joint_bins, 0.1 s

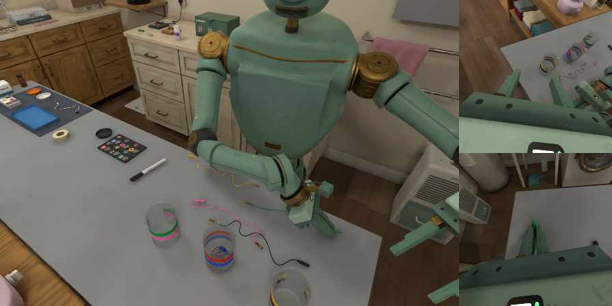R joints 63 -6 -61 82 -142 78 -47, 464 222 25, -3 72 -69, 100 4 0, 7. L joints 74 54 -30 86 -114 94 -59, 637 320 216, 47 -60 -64, -78 -62 1, 60. Torso joints 209. Camera 905 130 593, -70 -28 -65, -38 93 0

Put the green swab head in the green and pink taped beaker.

133 132 130 136 130 134 132 0 128 128 128 128 128 128 128 140 128
